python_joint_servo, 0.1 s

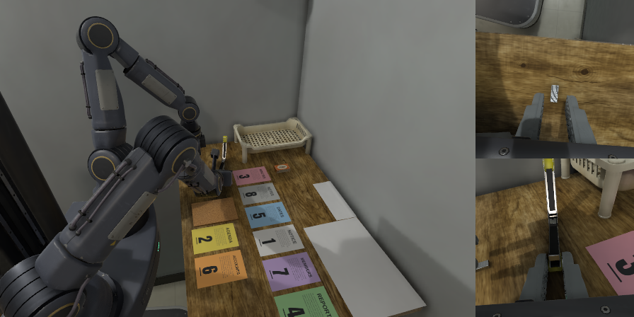R joints -45 68 5 94 137 26 8, 358 344 935, 13 88 -47, 99 -14 0, 16. L joints -8 1 -40 129 -25 42 -5, 268 372 958, 0 0 -100, -17 99 0, 24. Torso joints 546. Base. Camera 406 -495 1572, 2 82 -57, 100 -4 -3
right.servo_j([-0.785, 1.195, 0.092, 1.643, 2.390, 0.447, 0.132])
right.gripper.move(0.016)
left.servo_j([-0.140, 0.013, -0.702, 2.258, -0.445, 0.726, -0.080])
left.gripper.move(0.024)
torso.move(0.546)
base.move(0.000, 0.000, 0.000)

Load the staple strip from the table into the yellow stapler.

right.gripper.move(0.012)
left.servo_j([-0.140, 0.011, -0.701, 2.255, -0.444, 0.733, -0.082])
